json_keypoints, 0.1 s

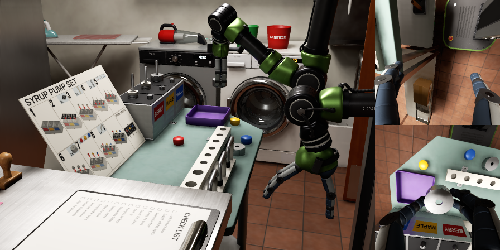R 411 -333 987, 0 1 -100, -23 97 0, 43, tips 0 -29 144, 12 31 146, -12 31 146. L 130 219 846, 25 0 -97, -97 3 -25, 126, tips 0 75 145, 12 -74 147, -12 -74 147. Base. Camera 181 1076 1340, 23 -91 -34, -97 -24 -1
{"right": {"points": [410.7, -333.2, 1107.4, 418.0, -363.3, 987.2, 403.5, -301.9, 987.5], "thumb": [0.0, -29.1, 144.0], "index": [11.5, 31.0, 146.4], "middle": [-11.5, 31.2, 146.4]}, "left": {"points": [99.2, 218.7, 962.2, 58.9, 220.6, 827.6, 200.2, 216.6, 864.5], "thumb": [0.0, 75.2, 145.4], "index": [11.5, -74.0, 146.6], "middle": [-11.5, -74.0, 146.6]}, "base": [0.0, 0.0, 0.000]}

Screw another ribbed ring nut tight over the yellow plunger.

{"right": {"points": [475.1, -339.2, 1145.0, 484.6, -360.5, 1024.8, 465.4, -316.7, 1025.1], "thumb": [0.0, -9.7, 137.9], "index": [11.5, 13.1, 141.5], "middle": [-11.5, 13.3, 141.5]}, "left": {"points": [99.4, 218.7, 962.2, 58.9, 220.6, 827.6, 200.3, 216.6, 864.4], "index": [11.5, -74.1, 146.5], "middle": [-11.5, -74.1, 146.5]}, "base": [0.0, 0.1, 0.000]}
